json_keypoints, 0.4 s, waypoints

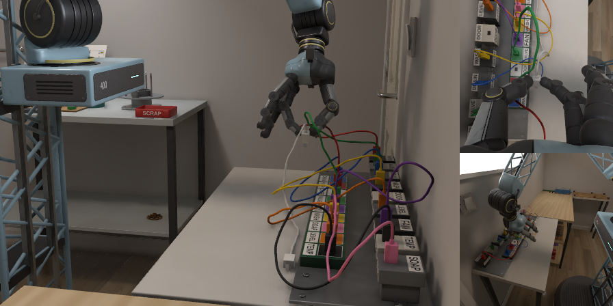R 611 29 158, -1 -50 -87, -100 3 0, 12, tips 0 -19 176, 30 95 176, 0 17 178, -30 95 176. Base. Camera 673 -1274 394, -17 96 -22, 98 18 0
{"arm": {"points": [612.5, 88.0, 262.4, 627.2, 28.1, 158.2, 595.2, 29.0, 158.1], "thumb": [0.0, -18.5, 175.8], "index": [30.3, 94.6, 176.1], "middle": [0.0, 16.8, 178.1], "ring": [-30.3, 94.9, 176.4]}, "base": [0.0, 0.0, 0.000]}

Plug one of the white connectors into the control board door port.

{"arm": {"points": [646.4, 93.4, 234.0, 654.8, 4.6, 153.1, 634.7, 5.0, 153.1], "thumb": [0.0, -6.5, 171.4], "index": [30.3, 95.2, 176.1], "middle": [0.0, -3.0, 170.1], "ring": [-30.3, 95.6, 175.9]}, "base": [-0.1, 0.0, 0.000]}
